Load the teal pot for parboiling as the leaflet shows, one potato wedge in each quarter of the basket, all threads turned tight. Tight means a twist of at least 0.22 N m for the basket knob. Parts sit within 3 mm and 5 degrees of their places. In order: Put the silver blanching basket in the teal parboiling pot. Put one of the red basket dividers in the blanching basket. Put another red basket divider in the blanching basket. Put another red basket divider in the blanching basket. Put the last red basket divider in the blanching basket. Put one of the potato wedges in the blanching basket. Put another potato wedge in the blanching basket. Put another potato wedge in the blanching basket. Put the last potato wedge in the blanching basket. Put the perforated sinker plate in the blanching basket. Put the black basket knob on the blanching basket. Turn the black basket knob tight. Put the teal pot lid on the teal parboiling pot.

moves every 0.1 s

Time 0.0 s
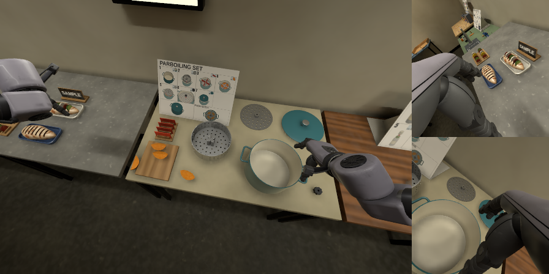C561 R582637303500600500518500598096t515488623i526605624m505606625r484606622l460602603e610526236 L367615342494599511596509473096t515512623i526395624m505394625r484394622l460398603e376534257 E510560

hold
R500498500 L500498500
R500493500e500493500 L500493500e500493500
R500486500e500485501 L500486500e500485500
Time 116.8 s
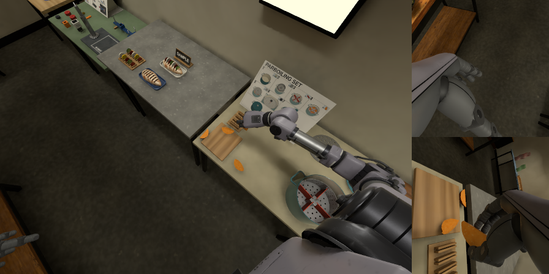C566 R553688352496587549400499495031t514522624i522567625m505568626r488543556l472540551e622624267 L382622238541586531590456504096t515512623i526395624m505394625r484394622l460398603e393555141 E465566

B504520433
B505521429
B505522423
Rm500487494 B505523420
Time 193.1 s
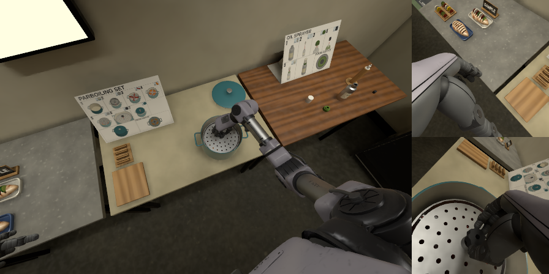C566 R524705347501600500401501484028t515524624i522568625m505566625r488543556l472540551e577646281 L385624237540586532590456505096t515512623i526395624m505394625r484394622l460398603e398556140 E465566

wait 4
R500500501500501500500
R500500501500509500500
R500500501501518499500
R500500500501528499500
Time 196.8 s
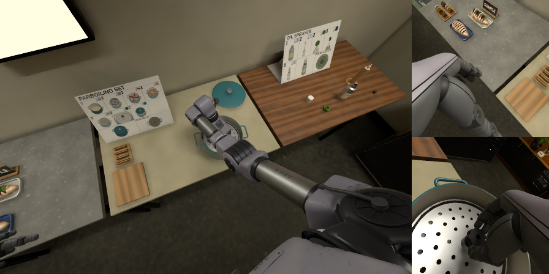C566 R524706347501600500578499438030t515523624i522569625m505567626r488543556l472540551e530632292 L385624237540586532590456505096t515512623i526395624m505394625r484394622l460398603e398556140 E465566

R500503500
R500503500500495500500t500499500i500501500m500501500
R499501500500486500500i500501500m500501500
R499500499500475500500t500497500i500503500m500503500
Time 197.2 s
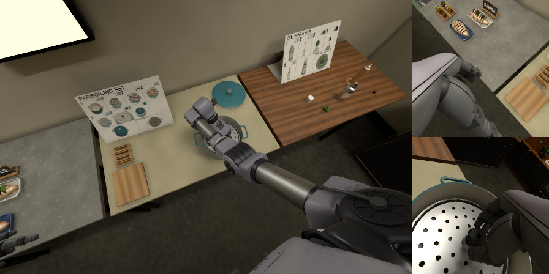C566 R524706348501600500586499450033t515522624i523571625m505570626r488543556l472540551e530633290 L385624237540586532590456505096t515512623i526395624m505394625r484394622l460398603e398557140 E465566

R500500500500466500500m500503500
R500501500500459500500t500499500
R500501500500451500500i500501500m500503500r500498504l500498504
R500501498500446499500i500501500r500497506l501497505
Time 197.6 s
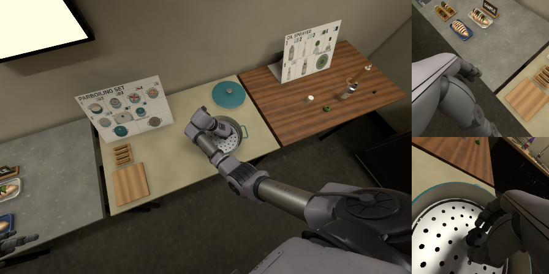C566 R524706348500600500599500513038t515520624i523573625m505573626r488541558l473539553e534643275 L385623237540586532590456505096t515512623i526395624m505394625r484394622l460398603e398556140 E465566

R501500499500446499500r500498507l501498506
R500500500500446500500r500499506l500499504
R500500500501446500500l500500503
R501500499501446500500r500500502l500500502
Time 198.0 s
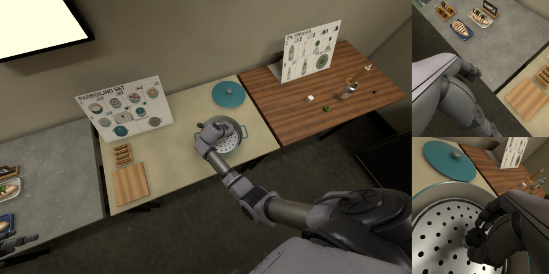C566 R524706347502600499560500580039t515520624i523573625m505574626r489540565l473537559e545652257 L385623237540586532590456505096t515512623i526395624m505394625r484394622l460398603e398556140 E465566

R501500500500446501500
R500500501500446501500
R500500500500446501500
R500500500500445501500
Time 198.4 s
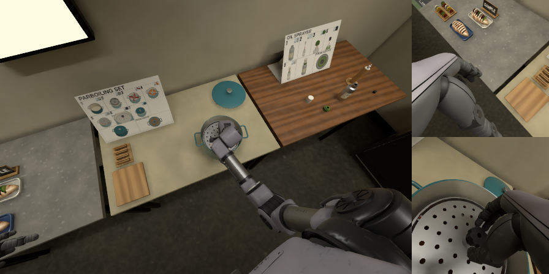C566 R524707347502600499483501599039t515520624i523574625m505574626r489540566l473538559e560655250 L385623237540586532590456505096t515512623i526395624m505394625r484394622l460398603e398557140 E465566

R500499501500446501500
R500499501499447501500
R500500500499445502500
R500499501499445502500
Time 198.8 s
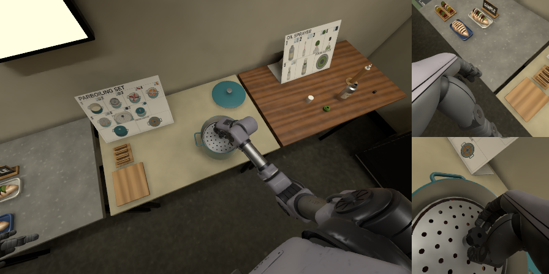C566 R524707347502600501418501557039t515520624i523574625m505574626r489540566l473538559e577653260 L385624237540586532590456505096t515512623i526395624m505394625r484394622l460398603e398557140 E465566

R500499500498445501500
R499499500498445501500
R499499501498446501500
R500499501498445501500
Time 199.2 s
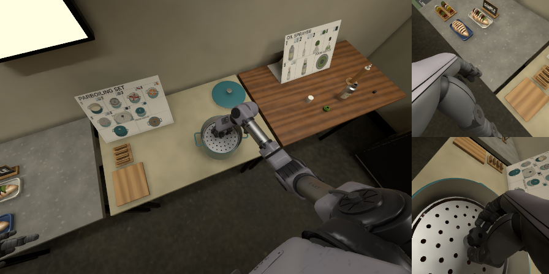C566 R524707347502600502402502480039t515520624i523574625m505574626r489540566l473538559e577647279 L385624237540586532590456505096t515512623i526395624m505394625r484394622l460398603e398556140 E465566

R499498501498446501500
R499498500498445500500
R498498500498446499500
R499499499498450499500
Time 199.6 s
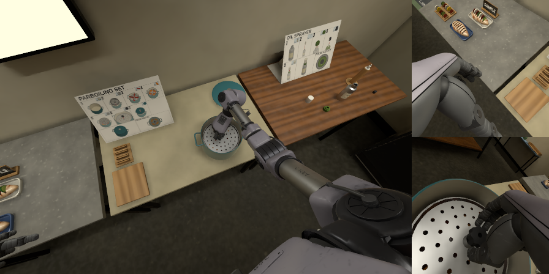C566 R524707348500600501446501416039t515520624i523574625m505574626r489540566l473538559e558638295 L385624237540586532590456505096t515512623i526395624m505394625r484394622l460398603e398556140 E465566

R499499499498454499500
R499498499499461499500
R498498500499470499500
R500499499499480499500
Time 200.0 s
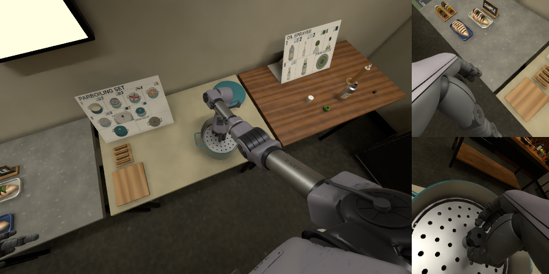C566 R524707347500600500495500400039t515520624i523574625m505574626r489540566l473538559e542629302 L385624237540586532590456505096t515512623i526395624m505394625r484394622l460398603e398556140 E465566

hold
R500499499500498499500
R500500500
hold
